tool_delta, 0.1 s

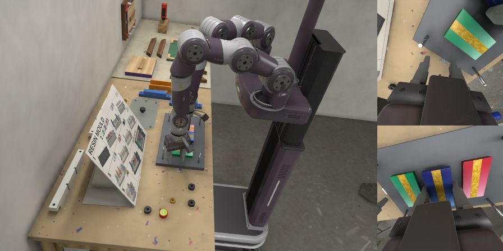R 67 869 1014, -1 100 1, 5 -1 100, 55. L 38 863 855, 0 100 0, 93 0 36, 48. Base. Camera 922, 7 62 78, 99 -11 0

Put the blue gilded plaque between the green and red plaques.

R499502502500500500490 L500500500 B500500500
